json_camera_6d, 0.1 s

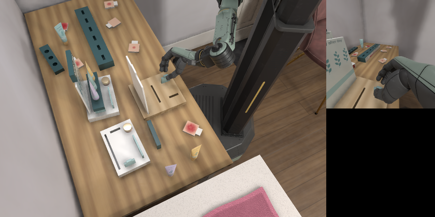R 16 -148 1054, -52 57 63, -41 -82 40, 24, tips 20 35 149, 30 78 150, 8 78 150, -13 48 80. Base. Camera 934, 0 -48 -88
{"arm": {"position": [0.016, -0.148, 1.054], "rotation": [-0.746, 0.053, -0.664, -0.414, -0.817, 0.400], "gripper": 0.024, "thumb": [0.020, 0.035, 0.149], "index": [0.030, 0.078, 0.150], "middle": [0.008, 0.078, 0.150], "ring": [-0.013, 0.048, 0.080]}, "base": [0.000, 0.000, 0.000]}

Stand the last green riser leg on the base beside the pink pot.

{"arm": {"position": [0.015, -0.139, 1.071], "rotation": [-0.747, 0.054, -0.663, -0.415, -0.817, 0.400], "gripper": 0.024, "thumb": [0.020, 0.035, 0.149], "index": [0.030, 0.078, 0.150], "middle": [0.008, 0.077, 0.150], "ring": [-0.013, 0.048, 0.079]}, "base": [0.000, 0.000, 0.000]}
